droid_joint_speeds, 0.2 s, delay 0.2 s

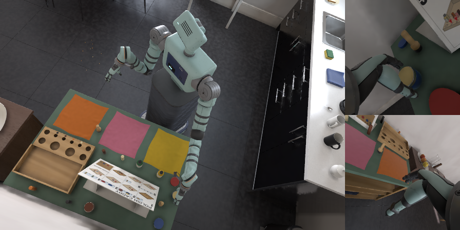R joints 15 -2 11 142 66 -153 58, 373 -252 984, 0 0 -100, 100 0 0, 81, tips 13 -10 103, 18 89 104, 3 90 105. L joints 23 25 38 74 31 -80 22, 474 591 840, -1 0 -100, -82 -57 0, 76, tips 13 5 104, 17 -84 105, 3 -84 105. Torso joints 298. Base. Camera 756 484 2214, -39 -22 -89, -77 61 19

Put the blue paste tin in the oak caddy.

[0.00, 0.00, 0.00, 0.00, 0.00, 0.00, 0.00, 0.00, 0.000, 0.000, 0.000, 0.000, 0.000, 0.000, 0.000, 0.000, 0.000, 0.00, 0.00, 0.00, -0.01, 0.00, 0.01, 0.00, 0.06, 0.000, 0.000, 0.000, 0.000, 0.000, 0.000, 0.000, 0.000, 0.000, 0.000, 0.000, 0.000, 0.00]
